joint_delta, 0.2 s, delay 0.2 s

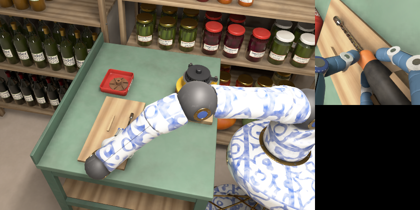R joints -21 69 3 66 -50 78 -40, 596 27 32, -1 -78 -63, 2 63 -78, 29, tips 0 -21 147, 21 10 146, -21 10 146. Torso joints 587. Base. Camera 386 595 879, 10 -67 -73, -98 -18 3

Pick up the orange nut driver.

R500501500502500498501479t500510496i488496497m513495496 B500500500
